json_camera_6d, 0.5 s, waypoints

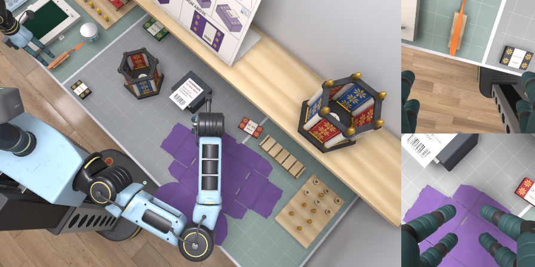R 24 -29 1021, -1 -2 100, 100 -2 1, 25, tips 19 -21 131, 19 20 131, -19 20 131, -19 -20 131. L -604 -299 1089, 0 28 96, 87 48 -14, 112, tips 19 66 131, 19 -66 131, -19 -66 131, -19 66 131. Base. Camera 1154, 0 -28 -96
{"right": {"position": [0.024, -0.029, 1.021], "rotation": [-0.020, -0.999, -0.025, 1.000, -0.020, 0.010], "gripper": 0.025, "thumb": [0.019, -0.021, 0.131], "index": [0.019, 0.020, 0.131], "middle": [-0.019, 0.020, 0.131], "ring": [-0.019, -0.020, 0.131]}, "left": {"position": [-0.604, -0.299, 1.089], "rotation": [0.496, -0.833, 0.245, 0.868, 0.477, -0.137], "gripper": 0.112, "thumb": [0.019, 0.066, 0.131], "index": [0.019, -0.066, 0.131], "middle": [-0.019, -0.066, 0.131], "ring": [-0.019, 0.066, 0.131]}, "base": [0.000, 0.000, 0.000]}

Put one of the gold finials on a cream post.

{"right": {"position": [0.024, -0.028, 1.021], "rotation": [-0.020, -0.999, -0.026, 1.000, -0.020, 0.011], "gripper": 0.026, "thumb": [0.019, -0.021, 0.131], "index": [0.019, 0.021, 0.131], "middle": [-0.019, 0.020, 0.131], "ring": [-0.019, -0.021, 0.131]}, "left": {"position": [-0.603, -0.298, 1.089], "rotation": [0.496, -0.834, 0.244, 0.869, 0.476, -0.137], "gripper": 0.112, "thumb": [0.019, 0.066, 0.131], "index": [0.019, -0.066, 0.131], "middle": [-0.019, -0.066, 0.131], "ring": [-0.019, 0.066, 0.131]}, "base": [-0.040, -0.092, -0.044]}
